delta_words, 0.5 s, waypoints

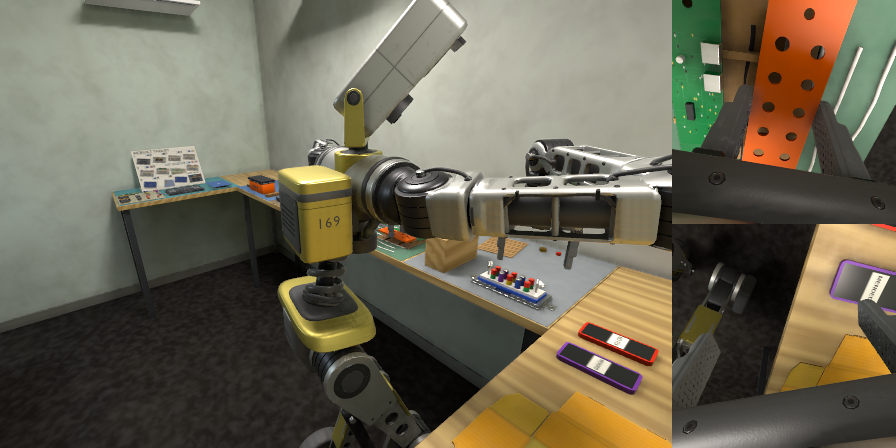R 398 307 621, 0 100 -1, 90 0 -43, 110. L 217 457 1177, 0 100 0, -83 0 -56, 47. Base. Camera 498, -1 33 94, 100 4 0

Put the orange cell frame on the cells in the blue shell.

R right 0 L right 18 up 112 near 26 tipaway 0 close 10 B500500500
